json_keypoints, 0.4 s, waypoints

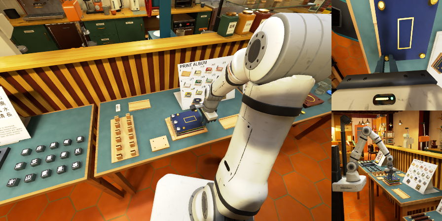R 464 16 63, 0 -1 -100, 91 42 0, 12. Base. Head 9 49. Camera 1 162 667, 65 10 -75, 16 -99 0
{"arm": {"points": [463.6, 16.8, 182.8, 449.2, 9.3, 62.8, 478.5, 23.0, 62.8]}, "base": [0.0, 0.0, 0.000], "head": [0.156, 0.855]}

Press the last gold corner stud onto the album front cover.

{"arm": {"points": [463.7, 16.9, 185.6, 443.0, 6.5, 65.6, 485.0, 26.2, 65.6]}}
